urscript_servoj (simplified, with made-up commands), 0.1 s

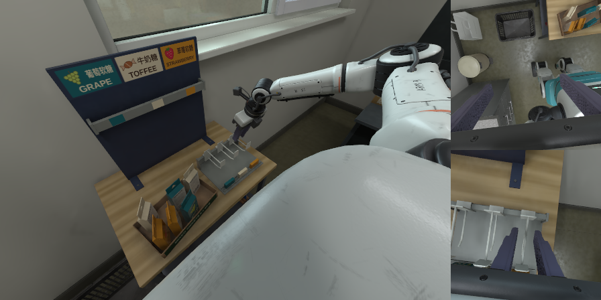R joints 103 78 -126 96 -98 48 24, 489 -479 120, 34 -1 -94, -3 -100 0, 31. L joints 8 147 35 90 -24 115 -148, 257 270 626, 0 0 -100, 0 -100 0, 128. Torso joints 390. Base. Head -44 47. Camera 128 -55 619, 50 -47 -73, -69 -72 0
right: servoj([1.8027, 1.3565, -2.2011, 1.6803, -1.7157, 0.8395, 0.4166])
right: rq_move(194)
left: servoj([0.1422, 2.5603, 0.6078, 1.5677, -0.4160, 2.0132, -2.5857])
left: rq_move(0)
set_torso([0.390])
set_base([0.000, 0.000, 0.0000])
set_head([-0.7599, 0.8158])

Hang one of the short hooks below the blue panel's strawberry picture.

right: servoj([1.7338, 1.3257, -2.2150, 1.6464, -1.7356, 0.7575, 0.4367])
set_base([0.000, 0.000, -0.0004])
